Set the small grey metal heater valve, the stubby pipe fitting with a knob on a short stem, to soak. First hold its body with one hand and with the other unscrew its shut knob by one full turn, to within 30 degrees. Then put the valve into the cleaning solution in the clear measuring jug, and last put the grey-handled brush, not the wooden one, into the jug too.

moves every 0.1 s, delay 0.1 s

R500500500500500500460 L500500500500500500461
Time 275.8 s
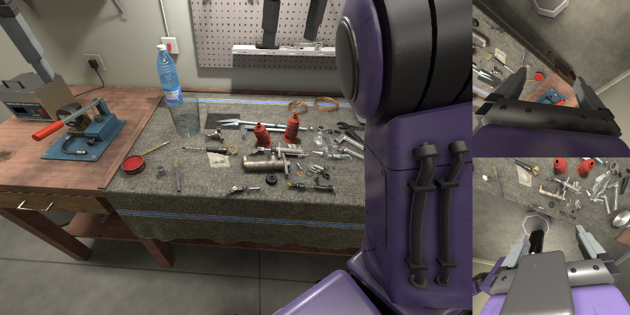C545 R526530364500600500588500547094e529507286 L423528312500600500412500453094e422509237

R499502502500499500460 L501501501501500499500
R496505504501496500460 L503504503502501498500
R491511509502491499476e504499503 L508509508504503496500
R485518515503486499500e509499505 L513514514506505494500
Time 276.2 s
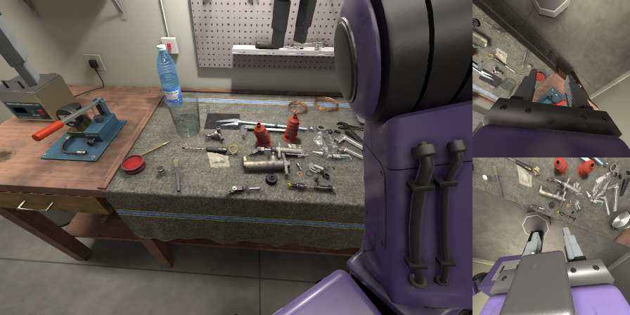C545 R525531364500600500587500549033e529507286 L423528313501600501411502454055e422509236

R480524520503481499500e510500508 L518520519508506491500
R477529524504478499500e510501512 L523524524510507489500
R475531526504477498500e511502514 L525527526512508487500
R474531526505476498500e514504517 L526528527513509487500
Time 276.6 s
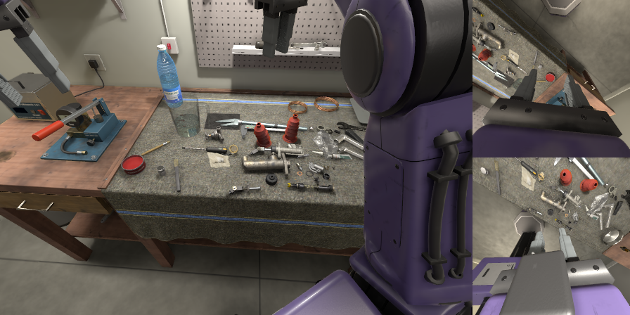C545 R519538371501600504576497565032e531507289 L429535319511599509409514460055e418510236

R474531526505476498500e515505520 L527529527514509487500
R474531526505476499500e516508522 L527528527514509487500
R475530526505476499500e512509523 L527528527515508487500
R475531526505475499500e510512525 L528528527515508488500
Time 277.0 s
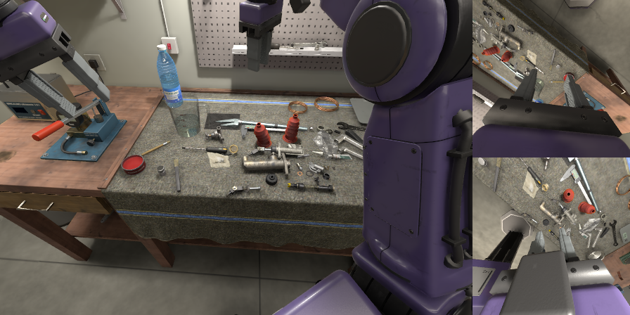C545 R511548379502600509556492582032e536508295 L438544327526594521409532472055e412513235

R474530527505475499500e506514525 L527528528515508488500
R474531526505476499500 L527527527516508488500
R474531526505476499500 L526527527516508488500
R474531526505476498500 L526527527516507488500
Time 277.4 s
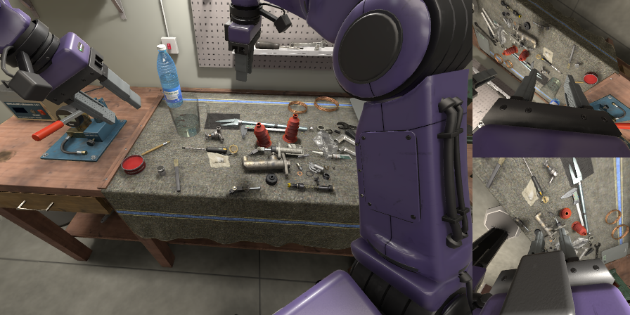C545 R503558387500599514532487594032e538513303 L446553336540585533412546487055e406517237

R474532526505476498500 L526527527516507488500
R475533527505476498500 L527527527516507488500
R475537527504476499500 L527527526516507489500
R475542528504476499500 L526527526516506489500
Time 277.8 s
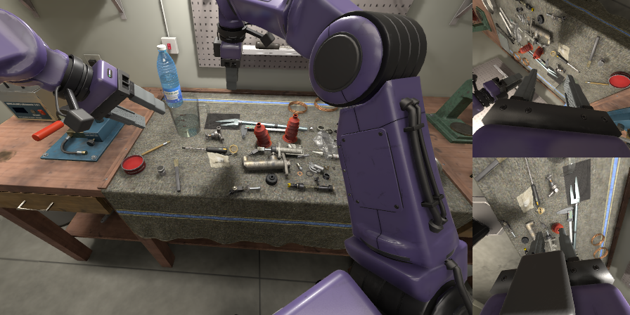C545 R495568395498598518506482598032e535519310 L455561345553573543419558503055e401523240

R476549528504477499500 L526526526517506489500
R478555527504479499500 L526527526517506489500
R481561525504483499500 L525526526517505489500
R485565523503487499500 L525526526517505490500
